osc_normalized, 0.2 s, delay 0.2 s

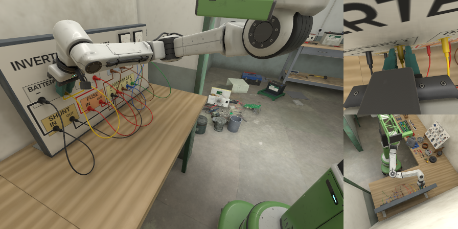R 946 159 247, 58 0 -82, 0 -100 0, 20. Base. Camera 388 475 518, 31 -76 -57, -91 -41 5

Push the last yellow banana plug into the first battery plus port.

[-0.036, -0.002, 0.046, 0.000, 0.000, 0.000, 0.48, 0.000, 0.000, 0.000]
